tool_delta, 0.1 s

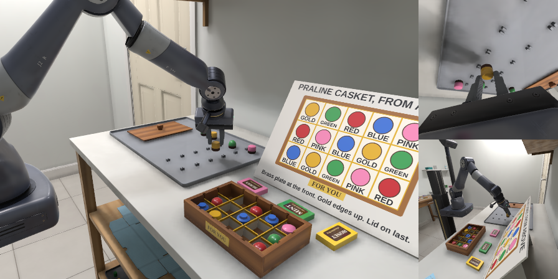R 23 323 887, 6 88 47, -99 1 11, 27. Base. Camera 393, 0 34 94, 100 -1 0

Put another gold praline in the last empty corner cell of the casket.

R532490466500500500497 B500500500
